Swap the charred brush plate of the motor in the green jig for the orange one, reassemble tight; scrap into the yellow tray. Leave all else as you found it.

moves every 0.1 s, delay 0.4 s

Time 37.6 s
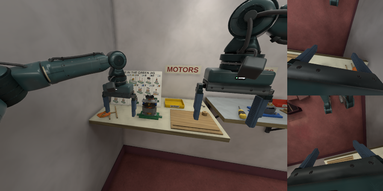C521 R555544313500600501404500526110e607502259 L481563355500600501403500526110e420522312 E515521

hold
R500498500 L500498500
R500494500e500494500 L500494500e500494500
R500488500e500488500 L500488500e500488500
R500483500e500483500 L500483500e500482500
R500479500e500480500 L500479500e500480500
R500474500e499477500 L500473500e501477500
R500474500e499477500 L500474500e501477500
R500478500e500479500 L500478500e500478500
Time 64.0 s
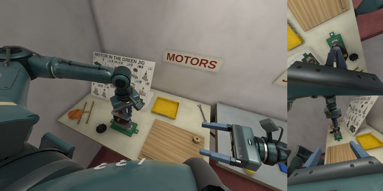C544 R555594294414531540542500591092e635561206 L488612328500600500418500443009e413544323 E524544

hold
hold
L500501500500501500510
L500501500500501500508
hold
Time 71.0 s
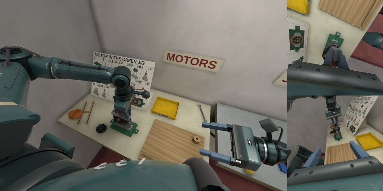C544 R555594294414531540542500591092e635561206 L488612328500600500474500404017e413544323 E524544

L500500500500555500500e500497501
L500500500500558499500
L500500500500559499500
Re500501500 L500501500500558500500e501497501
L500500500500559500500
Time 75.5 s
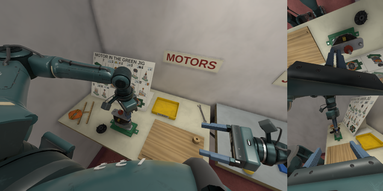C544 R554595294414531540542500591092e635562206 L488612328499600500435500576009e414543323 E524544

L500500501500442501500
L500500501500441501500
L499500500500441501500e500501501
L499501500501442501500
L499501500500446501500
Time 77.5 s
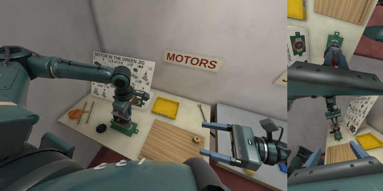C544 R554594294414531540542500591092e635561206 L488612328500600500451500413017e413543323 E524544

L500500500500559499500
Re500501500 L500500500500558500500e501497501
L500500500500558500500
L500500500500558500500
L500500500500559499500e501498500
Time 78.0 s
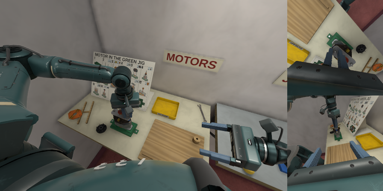C544 R554594294414531540542500591092e635561206 L488612328500600499400500503017e414543323 E524544

L500500500499558500500
L500500501500559500500
L500500500500559499500e501498499
L500500500500558499500
L500500500500558500500
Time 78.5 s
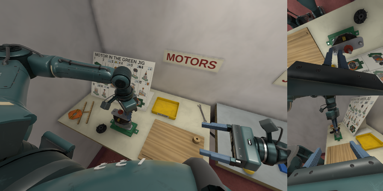C544 R555594294414531540542500591092e635561206 L488612328500600500456500590017e414543323 E524544

L500500500500559500500e500498500
L500500500500559500500
L500499500500559500500
L500499500500558499500e501495500
L500501500499558499500
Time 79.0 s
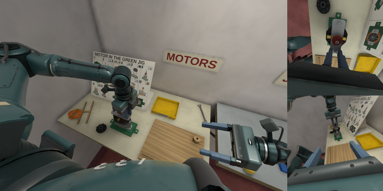C544 R555594294414531540542500591092e636561206 L488612328500600501560500580017e414541323 E524544

L500501500500558500500
L500501500500558500500
L500499500500554499483
L500500500500534499500
L500500500500512500500
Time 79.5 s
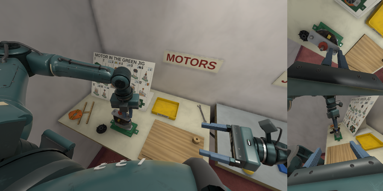C544 R554595294414531540542500591092e635561206 L488613328500600500599500484017e414540323 E524544

hold
L500500500500496500500
L500500500500476500500e501497500
L500500500500454501500
L500500500500443501500
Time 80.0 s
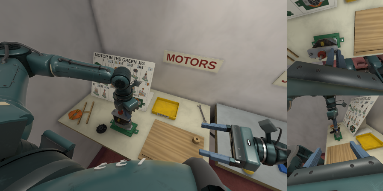C544 R554595294414531540542500591092e635561206 L488613328501600500570500429009e414541323 E524544

L500500500500442501500
L500500500501442501500e501500501
L500500500500441501500
L500500500500441501500
L500500500500442501500e500501500
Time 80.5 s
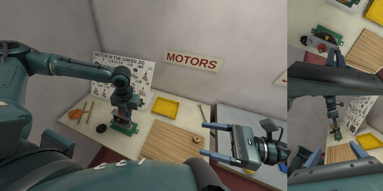C544 R555594294414531540542500591092e635561206 L488612328500600500599500488009e414540323 E524544

L500500500500442501500
L500500500500442501500
L500500500500442501500e501500501
L500500500500441501500
L500500500500441501500
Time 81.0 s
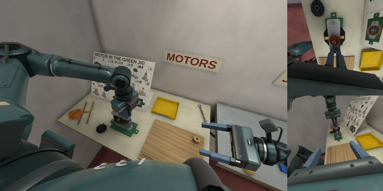C544 R554594294414531540542500591092e635560206 L488611328500600500556500583009e414540323 E524544

L500500500500441501500e499501499
L500500500500442500500
L500500500501442501500
L500500500500442501500e499500500
L500500500500442501500
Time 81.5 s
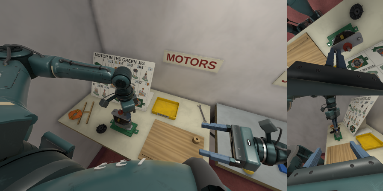C544 R554595294414531540542500591092e635561206 L488612328500600500452500588009e414542323 E524544

L500500500500441501500
L500500500500441500500e498501499
L500500500501442501500
L500500500500442501500
L500500500500442500500e499501500
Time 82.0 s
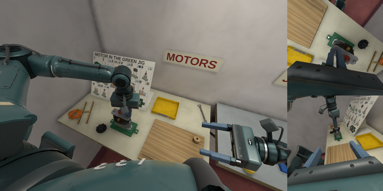C544 R555594294414531540542500591092e635561206 L488612328500600499400500499009e414542323 E524544

L500500500500446500500
L500500500500466501500
L500500500500487501500
hold
L500500500500500500500
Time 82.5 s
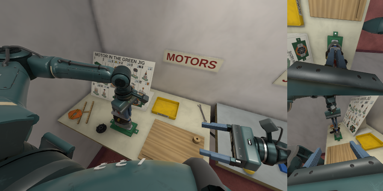C544 R554594294414531540542500591092e635561206 L488611328501600500454500411009e413543323 E524544

L500500500500500500510
L500500500500500500508
hold
hold
L500500500500504500500
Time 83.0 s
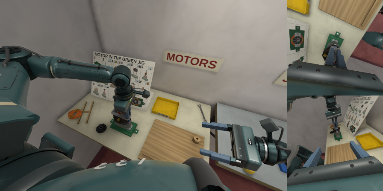C544 R554594294414531540542500591092e635561206 L488611328500600500473500404009e413543323 E524544

L500500500500524500500
L500500500500546500500e501498501
L500500500500556499500
L500500500500558499500
L499500500500558500500e501497501
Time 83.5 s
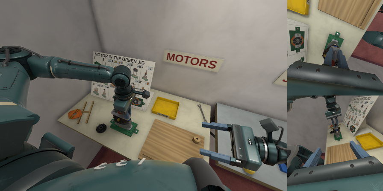C544 R555594294414531540542500591092e635561206 L488611328500600500467500406017e413543323 E524544

L500500500500558500500
L500500500499559500500
Re501500500 L500500500499559500500e501497501
L500500500500559499500
L500500500500559499500
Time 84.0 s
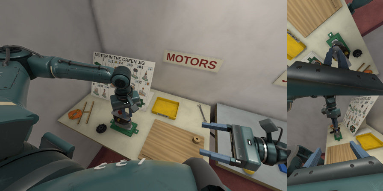C544 R554594294414531540542500591092e635561206 L488612328500600500402500481017e413543323 E524544

L500500500500558500500
L500500500500558500500e503496501
L501500500500558499500
L500500500500558499500
L499500500500558500500
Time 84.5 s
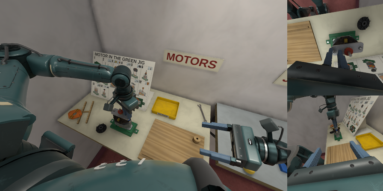C544 R555594294414531540542500591092e636560206 L488611328500600500438500579017e414542323 E524544

L500500500500559500500e500497500
L500500500500559500500
L500499500500558500500
L500499500500558500500e502497501
Re499501499 L500501500499558500500
